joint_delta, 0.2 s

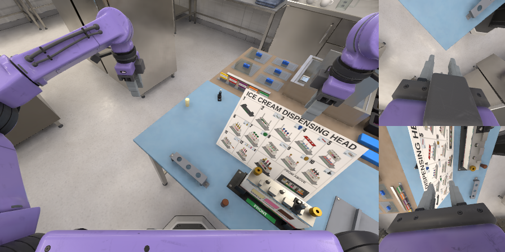R joints 144 75 56 113 -25 -128 26, 412 -348 349, 1 0 -100, -83 56 0, 36. L joints 106 38 83 81 -39 -117 -12, 564 192 298, 0 0 -100, -100 8 0, 38. Torso joints 814. Base. Head 0 55. Camera 112 -1 695, 58 0 -81, 0 -100 0

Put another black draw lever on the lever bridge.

R496496500495498504495500 L498496500492500499497500 B545500500 E500499
